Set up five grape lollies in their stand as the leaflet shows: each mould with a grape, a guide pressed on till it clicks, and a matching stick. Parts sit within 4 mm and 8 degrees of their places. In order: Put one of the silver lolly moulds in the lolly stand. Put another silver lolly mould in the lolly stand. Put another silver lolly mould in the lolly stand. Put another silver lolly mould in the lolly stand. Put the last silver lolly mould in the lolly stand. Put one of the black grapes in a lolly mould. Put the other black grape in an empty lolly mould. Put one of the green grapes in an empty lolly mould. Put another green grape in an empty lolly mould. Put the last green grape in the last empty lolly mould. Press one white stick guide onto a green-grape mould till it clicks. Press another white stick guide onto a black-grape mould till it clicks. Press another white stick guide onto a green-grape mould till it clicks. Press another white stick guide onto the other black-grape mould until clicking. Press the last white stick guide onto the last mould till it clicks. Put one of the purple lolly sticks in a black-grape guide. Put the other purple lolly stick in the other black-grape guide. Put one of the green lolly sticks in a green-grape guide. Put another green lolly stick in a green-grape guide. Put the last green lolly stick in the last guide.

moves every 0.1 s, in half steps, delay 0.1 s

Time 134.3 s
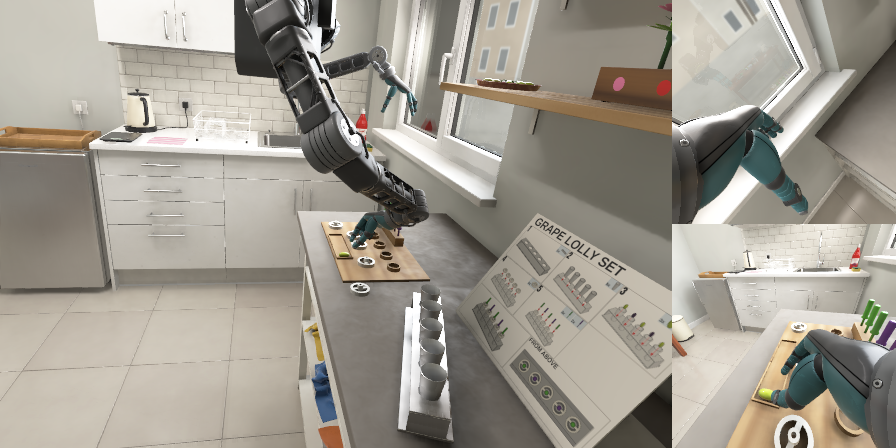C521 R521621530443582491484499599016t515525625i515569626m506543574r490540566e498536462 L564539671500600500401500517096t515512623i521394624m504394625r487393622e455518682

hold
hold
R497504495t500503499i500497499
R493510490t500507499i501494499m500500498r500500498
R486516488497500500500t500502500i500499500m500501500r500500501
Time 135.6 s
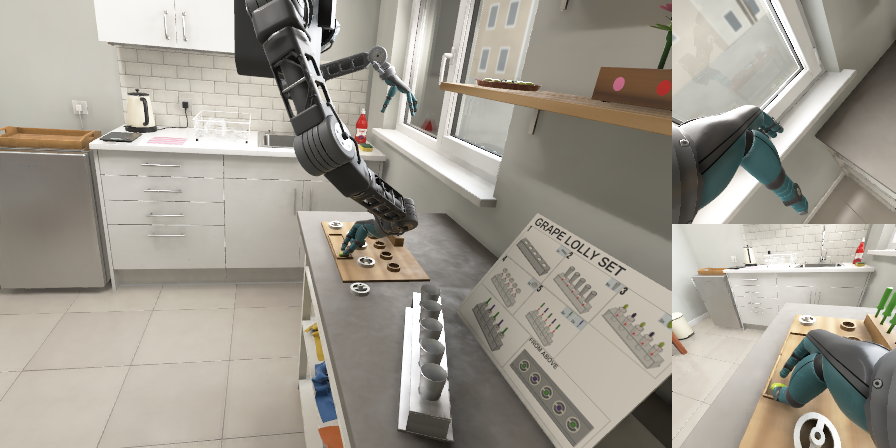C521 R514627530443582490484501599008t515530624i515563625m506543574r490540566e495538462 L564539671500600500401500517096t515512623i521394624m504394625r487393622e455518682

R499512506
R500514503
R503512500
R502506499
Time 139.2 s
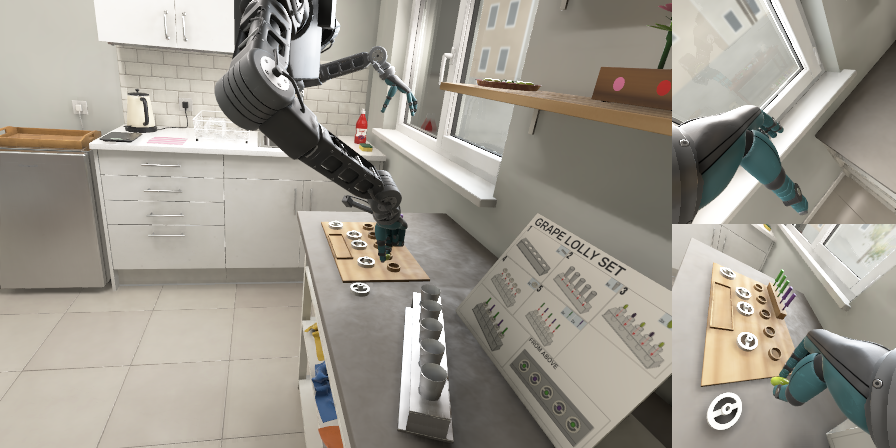C521 R538610487506600497550500586004t516533624i516561625m507544568r490541560e464510426 L564539671500600500401500517096t515512623i521394624m504394625r487393622e455518682

R531486444484528477500
R531486444482528478500
R533486443481528479500
R535486441479530481500
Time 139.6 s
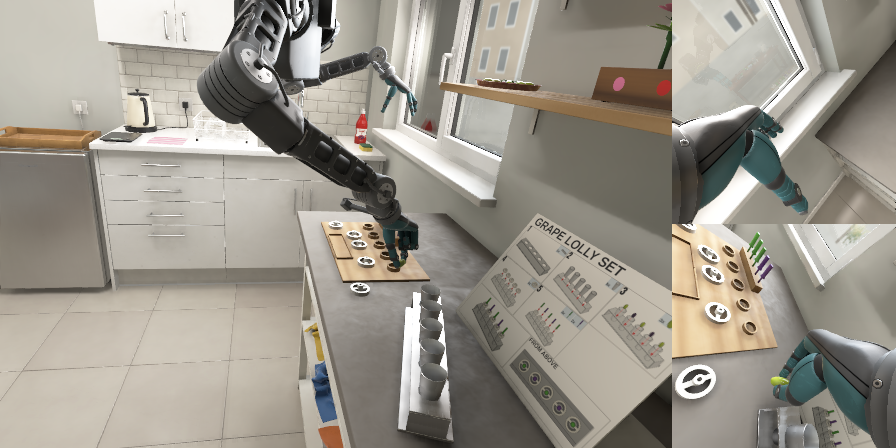C521 R546606473521596481568499573004t516533624i516561625m507544568r490541560e455510427 L564539671500600500401500517096t515512623i521394624m504394625r487393622e455518682

R535486441479530481500
R535488441477530482500i501496499
R533490443476528483500t501505499i501495499m500500499r500500499
R527498452478524486500
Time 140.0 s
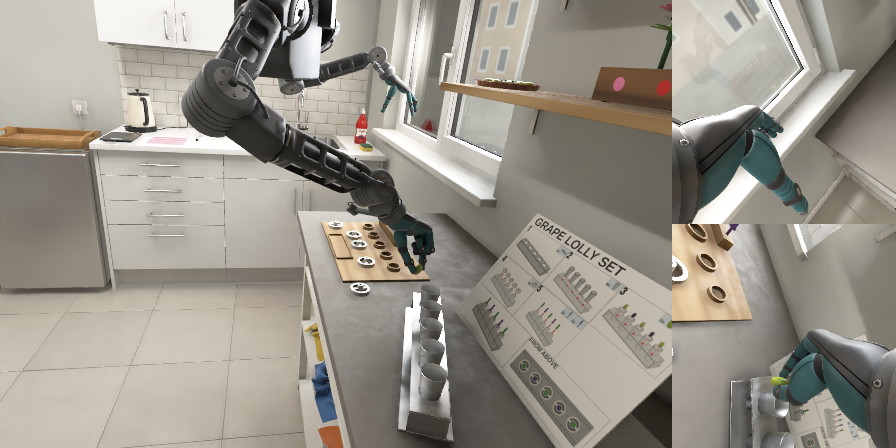C521 R554603460528588462582499557004t516533624i516560625m507544568r490541560e447520434 L564539671500600500401500517096t515512623i521394624m504394625r487393622e455518682

R520510462483518490500
R511522478489512495500
R508530490494506499500t500504499i500496499
R503522498
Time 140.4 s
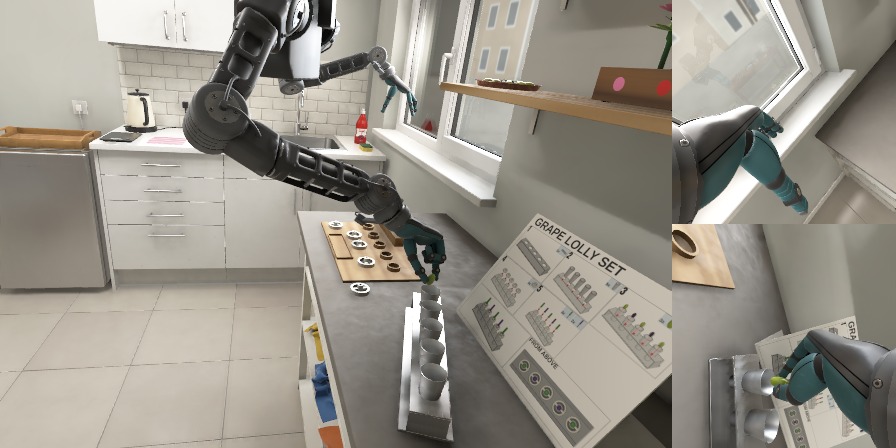C521 R558606453527582450588499547004t516533624i516560625m507544567r490541560e446528441 L564539671500600500401500517096t515512623i521394624m504394625r487393622e455518682

Rm500500501
Rr500500501
hold
hold
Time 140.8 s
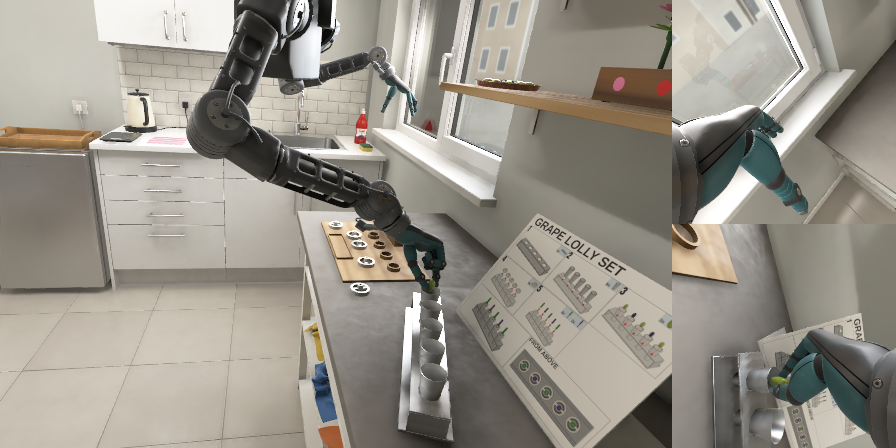C521 R558608452527582450588500547004t516533624i515560625m507543568r490541560e446529442 L564539671500600500401500517096t515512623i521394624m504394625r487393622e455518682

R500498503
R496498505
R495496503
hold
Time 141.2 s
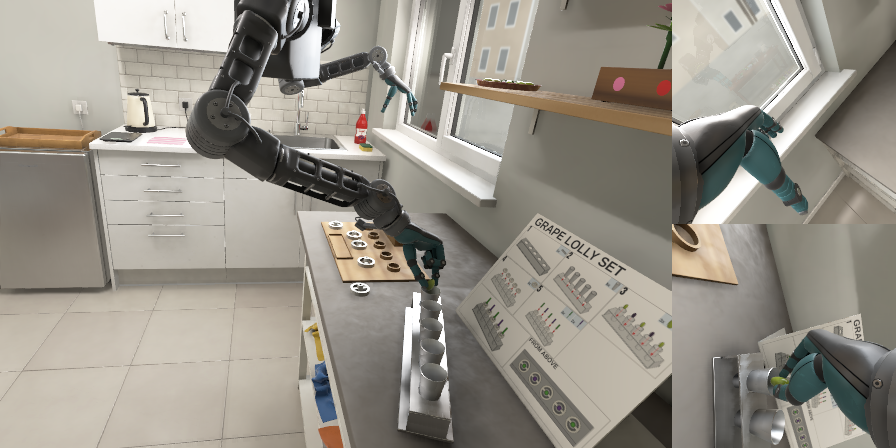C521 R557607453527582450588500547004t516533624i515560625m507543568r490541560e445529442 L564539671500600500401500517096t515512623i521394624m504394625r487393622e455518682

hold
hold
R501498502t500503499i500497499
Rt500501500i500499500
R500498500t500499500i500501500
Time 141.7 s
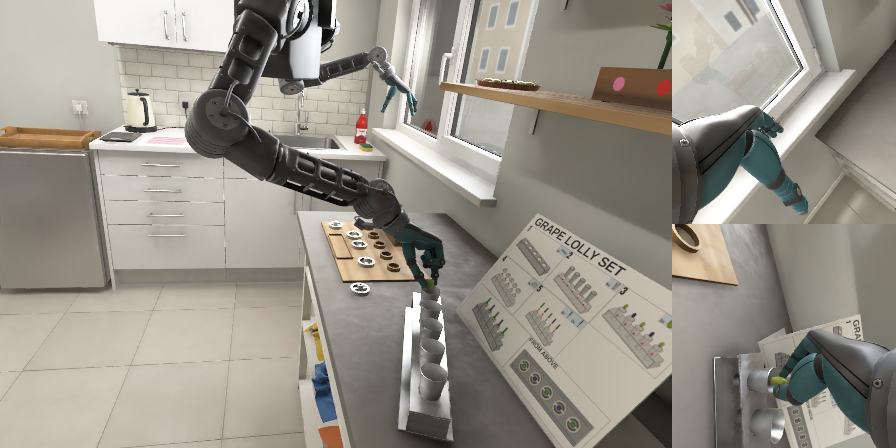C521 R557607453527582450588500547004t516533624i515561625m507543568r490541560e445528442 L564539671500600500401500517096t515512623i521394624m504394625r487393622e455518682

Rt500497500i500503500
R500498500t500495500i500505500
R500494500t500492500i500508500m500500502r500499503
R500482500r500499504
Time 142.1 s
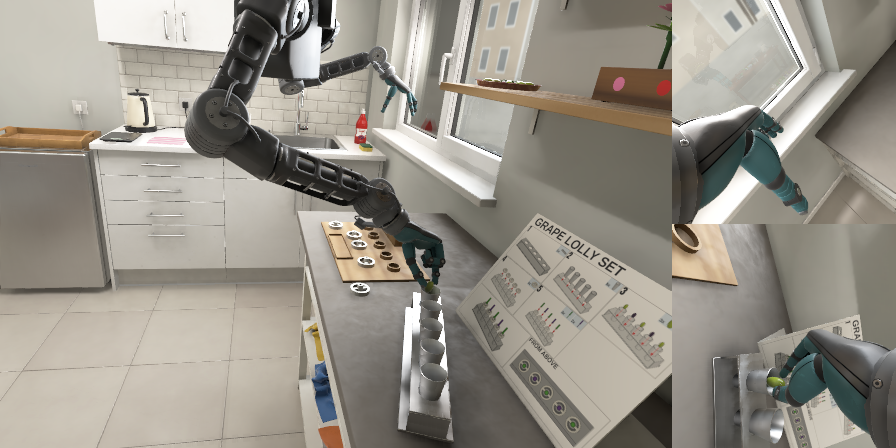C521 R557607453527582450588500547008t516530624i516564626m507544568r490541560e445528442 L564539671500600500401500517096t515512623i521394624m504394625r487393622e455518682

R500470500t499496500m500500502r500499504
R500466500m500500502
R500470500m500500502
R498482501m500500502r500500501
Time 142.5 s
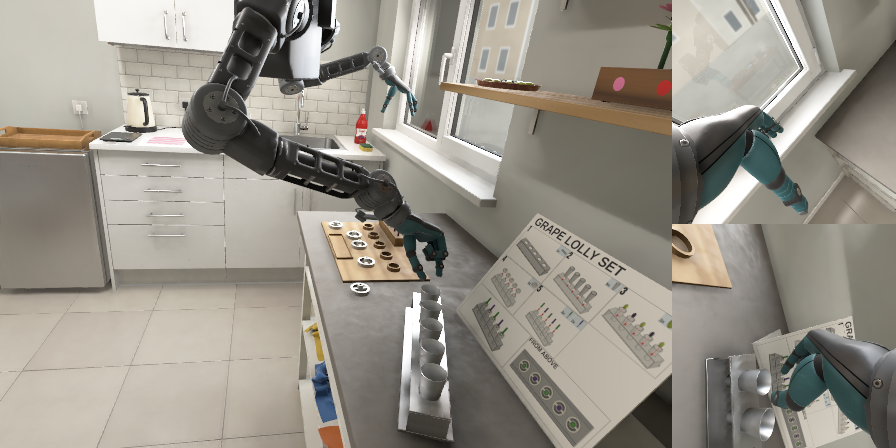C521 R557600453527582450588500547018t515524624i516570626m507543571r490540565e445525438 L564539671500600500401500517096t515512623i521394624m504394625r487393622e455518682

Rm500500502
Rm499500502
hold
Rm500500501
Rt500496501i500505501m500500505
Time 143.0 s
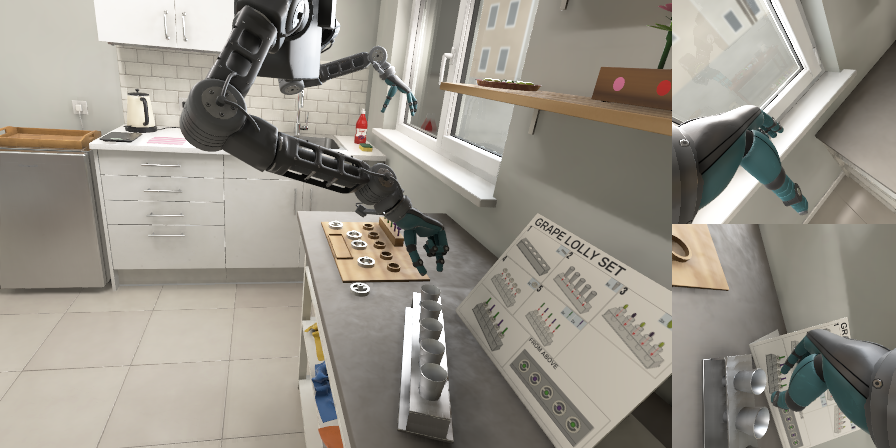C521 R557599453527582450588500547018t515524624i516570626m506543574r490540566e444524438 L564539671500600500401500517096t515512623i521394624m504394625r487393622e455518682

Rt500486502i500516502m499504522
Rt500474501i503524501m498526543
Rt500471498i506526498m499549544
Rt500479496i506518497m500556526
